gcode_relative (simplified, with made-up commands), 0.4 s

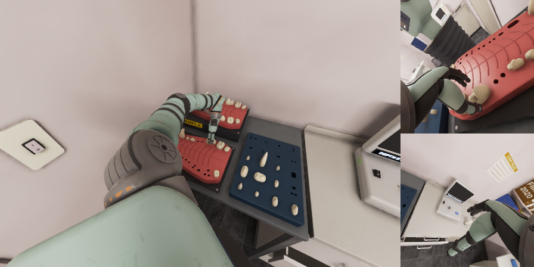R 429 -171 625, 0 0 -100, 100 0 0, 81, tips 13 -10 103, 18 89 104, 3 90 105. L 375 508 49, 0 0 -100, 63 77 0, 52, tips 12 -7 104, 20 -72 105, 5 -71 105. Base. Head 58 44. Camera 37 72 607, 38 62 -69, 85 -52 0

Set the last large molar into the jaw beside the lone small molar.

T1 G91 G1 X0.0 Y-0.3 Z-0.1
T2 G91 G1 X9.5 Y-39.2 Z20.6 A0.2 B-0.1 C-14.1 S59.4
